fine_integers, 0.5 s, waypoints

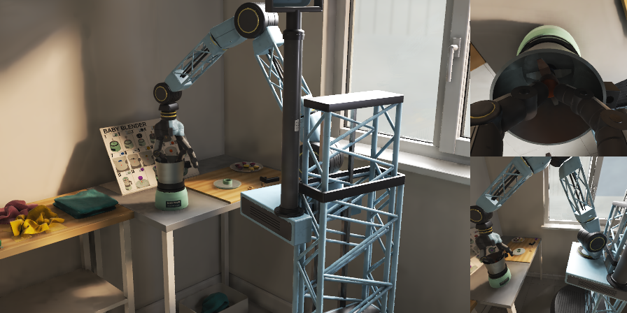R 601 291 178, 0 0 -100, -31 -95 0, 5, tips 0 -12 175, 30 96 175, 0 16 178, -30 96 176. Base. Camera -1301 1128 776, 83 -49 -27, -51 -86 0
60067,29051,17792,-31003,4957,43,480,0,-1219,17493,3034,9591,17543,0,1592,17788,-3034,9551,17562,0,0,0

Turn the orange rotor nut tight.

59937,28891,17173,-29086,12100,-23,0,0,983,16390,3034,9500,17637,0,-1903,15887,-3034,9455,17661,-3,1,-2
